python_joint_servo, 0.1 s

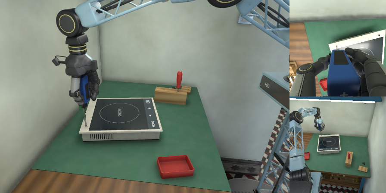R joints -20 60 -35 60 29 69 89, 922 40 209, -2 -5 -100, -18 -98 5, 36, tips 0 -29 175, 30 29 177, 0 30 177, -30 16 175. Torso joints 561. Base. Camera 685 741 557, 0 -90 -43, -100 -2 4
arm.servo_j([-0.344, 1.047, -0.612, 1.051, 0.507, 1.205, 1.555])
arm.gripper.move(0.036)
arm.move_thumb(0.000, -0.029, 0.175)
arm.move_index(0.030, 0.029, 0.177)
arm.move_middle(0.000, 0.030, 0.177)
arm.move_ring(-0.030, 0.016, 0.175)
torso.move(0.561)
base.move(0.000, 0.000, 0.000)

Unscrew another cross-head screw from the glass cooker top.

arm.servo_j([-0.342, 1.056, -0.610, 1.048, 0.507, 1.205, 1.556])
arm.gripper.move(0.021)
arm.move_thumb(0.000, -0.008, 0.169)
arm.move_index(0.030, 0.014, 0.172)
arm.move_middle(0.000, 0.012, 0.172)
arm.move_ring(-0.030, 0.015, 0.175)
